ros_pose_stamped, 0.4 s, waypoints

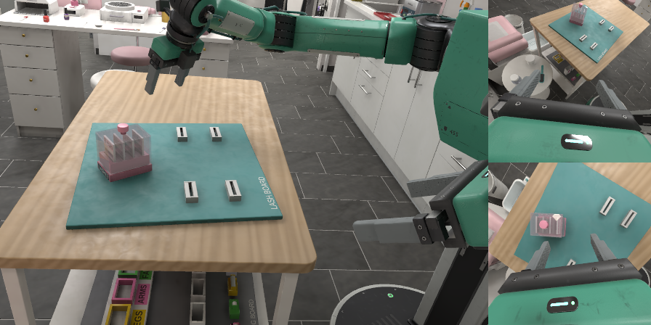R 708 -436 237, 15 -36 -92, -92 -39 0, 79. L 656 200 313, 20 -78 -59, -96 -28 5, 110. Camera 1009 443 573, -45 -74 -50, -88 47 10
right_pose: {position: {x: 0.7084, y: -0.4357, z: 0.2373}, orientation: {x: 0.817, y: -0.541, z: 0.165, w: 0.110}}
right_gripper: {position: 0.0792}
left_pose: {position: {x: 0.6561, y: 0.1999, z: 0.3130}, orientation: {x: 0.720, y: -0.527, z: 0.348, w: 0.287}}
left_gripper: {position: 0.1100}

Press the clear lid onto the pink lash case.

right_pose: {position: {x: 0.7065, y: -0.4353, z: 0.2366}, orientation: {x: 0.818, y: -0.542, z: 0.161, w: 0.110}}
left_pose: {position: {x: 0.6567, y: 0.2000, z: 0.3129}, orientation: {x: 0.720, y: -0.527, z: 0.348, w: 0.287}}
